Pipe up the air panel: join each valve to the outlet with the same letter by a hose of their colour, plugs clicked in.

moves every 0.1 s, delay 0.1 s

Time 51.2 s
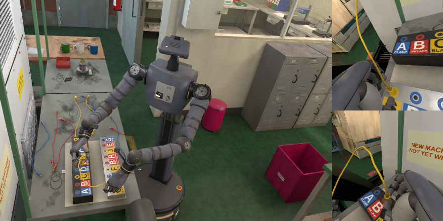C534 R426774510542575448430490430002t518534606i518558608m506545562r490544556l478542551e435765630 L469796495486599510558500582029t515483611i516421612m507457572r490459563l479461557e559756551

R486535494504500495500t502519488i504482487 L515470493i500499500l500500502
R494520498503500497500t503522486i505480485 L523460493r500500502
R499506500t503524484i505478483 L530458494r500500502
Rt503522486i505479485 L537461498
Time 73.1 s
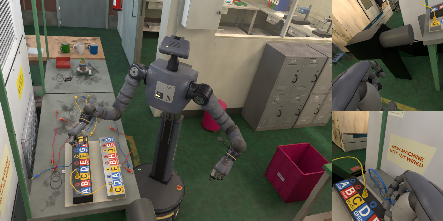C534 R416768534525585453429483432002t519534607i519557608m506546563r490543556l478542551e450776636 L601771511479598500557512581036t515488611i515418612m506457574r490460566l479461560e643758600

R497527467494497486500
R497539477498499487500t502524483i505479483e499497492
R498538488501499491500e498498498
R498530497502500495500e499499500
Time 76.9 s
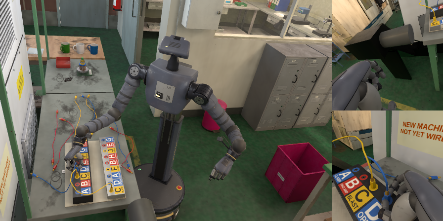C534 R417797521538580453429493430006t521532607i518559608m506546562r490543556l478542551e450775632 L601771511479598500557512581036t515488611i515418612m506457574r490460566l479461560e643758600

R501492500510500507500t500498500i500502500
R500490499513501508500t500500499
R500491499514501508500t498501499i500502500m500499505r500498504l500499504e490491488
R500491499513501509500m500499506r500499504l500499503e489490489
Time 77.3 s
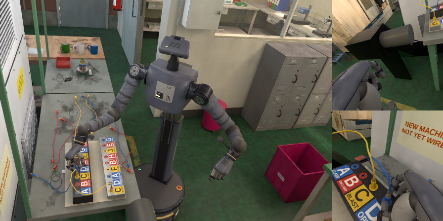C534 R417794521529589465429496430009t521530606i518561608m506546562r490543556l478542551e449773629 L601771511479598500557512581036t515488611i515418612m506457574r490460566l479461560e643758600

R499492500513500509500t497501500m500498508r500498507l501498506e491489488
R500491500513500508500m500499507l501499503e490487487
R500492500512501508500r500500503l500500503e490488487
R500495500508500505500m500500503r500500502l500500502
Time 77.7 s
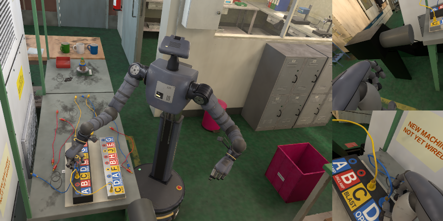C534 R416790522515597483429499430007t518531606i518563608m506543572r490540563l479540557e445768623 L601771511479598500557512581036t515488611i515418612m506457574r490460566l479461560e643758600

Rr500500502
hold
Rr500500501l501500501
Rt499504500i500496500
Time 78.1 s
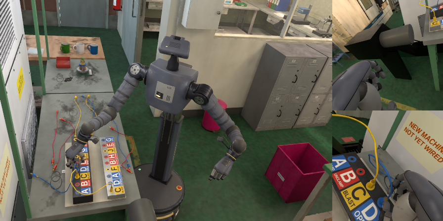C534 R416790522512598488429500430007t518531606i518563608m506543574r490541565l478539559e443766621 L601771511479598500557512581036t515488611i515418612m506457574r490460566l479461560e643758600

Rt499505500i500495500
Rt500504500i501495500
Ri500495500
Rt500501500i500495500
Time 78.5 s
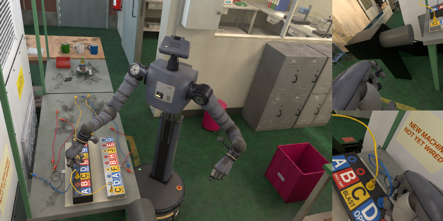C534 R416790522512598488429500429000t517535606i518557608m506543574r490541566l479539559e443766621 L601771511479598500557512581036t515488611i515418612m506457574r490460566l479461560e643758600

Rt500502500i501495500
Rt500502500i500499500
Rt500501500i500500499
Rt501508495i502490494m500500499r500500499l500500499
Rt502517489i504482488m500500497r500500497l500500497
Rt503523483i505476481
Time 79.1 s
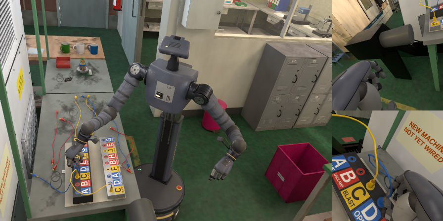C534 R416790522512598488429500430000t518537606i519555608m506543574r490541566l479539559e443766621 L601771511479598500557512581036t515488611i515418612m506457574r490460566l479461560e643758600

Rt503523483m500500497r500500497l501500498
Rm500500497r500500497l501501498
R500502500t504524483i506476481m500500497l500500498
R500503500t504524482m500500497r500500497l500500498
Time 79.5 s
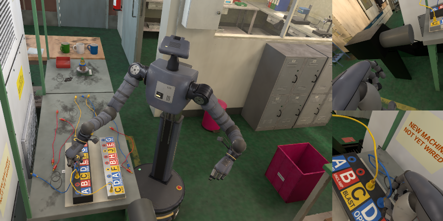C534 R416790522512598487429500430000t517537607i519555609m507543570r491540562l479540556e443766621 L601771511479598500557512581036t515488611i515418612m506457574r490460566l479461560e643758600

R500507501501500500500
R500512501502501500500i506475480m500500497r499501497l500501498
R499516501503501499500
R499519502503500498500m500500497l500501498
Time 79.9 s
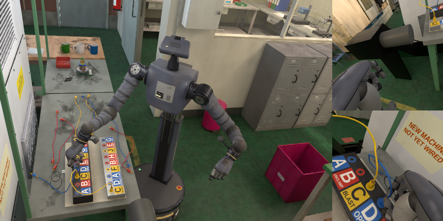C534 R416790522512598487429499430000t517537607i519555609m507543566r490541559l479540553e443766621 L601771511479598500557513581036t515488611i515418612m506457574r490460566l479461560e643758600

R499520502
Rm500501498r500501499l500501499
hold
hold
R500510501502500500500t503522487i504479485m500500501 L486491495497500498500
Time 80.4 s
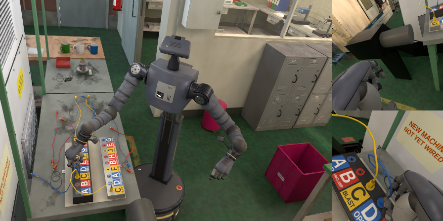C534 R416790522513598487429500430000t517537606i519555608m507544563r490542557l478542551e443766620 L602771512479598500557513581036t515488611i515418612m506457574r490460566l479461560e643758600

R501502501500500501500t501506500i501496497m500499505r500500503l501499503 L473482493493501496500
R501500500t497485506i497518504m500499506r500498508l501497505 L464475492489502495500
Rt497477506i496526504m500498508l500498504 L463472493488503496500
R500498501t497477503i496526503m500500506r500500504 L470476495490502497500
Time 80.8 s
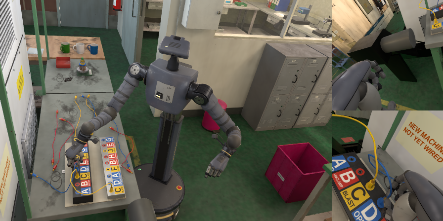C534 R416790522512598488429500430008t516530610i518564611m507543568r490540562l479540555e443766621 L590763508485598488560518578036t515488611i515418612m506457574r490460566l479461560e643756593

R498494502t500487500i499512500m500501505r500500502l500500502 L479483496492501498500
R493483507r500500502 L488491498
R488471513500500501500
R482463520500500503500i500499500l500500502
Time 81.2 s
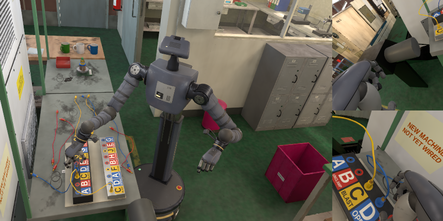C534 R414787523512599488429499430035t515512611i515582612m507544574r490540565l478539557e442766621 L583757505488597480562523575036t515488611i515418612m506457574r490460566l479461560e643755589

R477460525500500504500
R472465529500500506500
R467473532501500509500l501500501
R464479535501501510500
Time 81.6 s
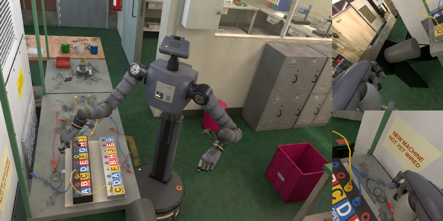C534 R404770533505599487429494430035t515512611i515581612m507544574r490540566l478539559e434763626 L582757506488597480562523575036t515488611i515418612m506457574r490460566l479461560e643755589

R463481536501501510500
R464482536501501511500
R465483535500501511500
R470486529500501509500
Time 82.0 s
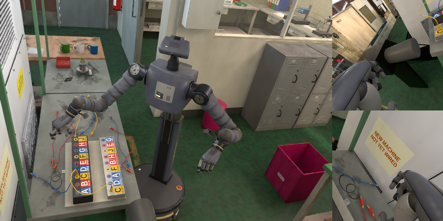C534 R384760550487598487430482431035t515512611i515581612m507544574r490540566l479539560e424760640 L582757506488597480562523575036t515488611i515418612m506457574r490460566l479461560e643755589

R478489522500501506500
R488494512500501504500
hold
hold
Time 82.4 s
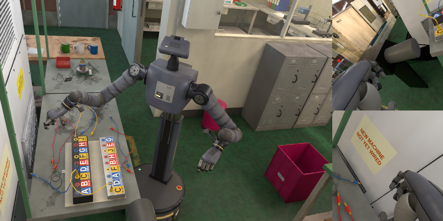C534 R376757557478597487431475432035t515512611i515581612m507544574r490540566l479539560e422759645 L582757506488597480562523575036t515488611i515418612m506457574r490460566l479461560e643755589

hold
hold
hold
B500500504
B500500517
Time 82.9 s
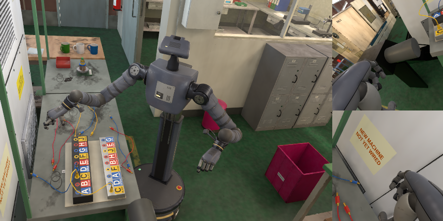C534 R376757557478597487431475432035t515512611i515581612m507544574r490540566l479539560e422759645 L582757506488597480562523575036t515488611i515418612m506457574r490460566l479461560e643755589

B500500534
R501500498 L502500500 B500500550
R502499498 L503500500 B500500560
R502499499 B500500565
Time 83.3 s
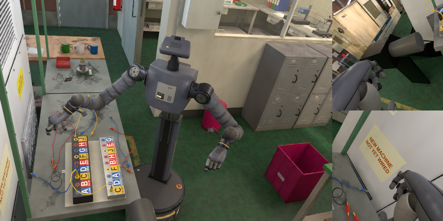C534 R387757539480597484439475425035t515512611i515581612m507544574r490540566l479539560e424759628 L599757512490597479553523582036t515488611i515418612m506457574r490460566l479461560e651755604

L501500500 B500500565
R500500500 B500500559
B500500548
R499500501 B500500534
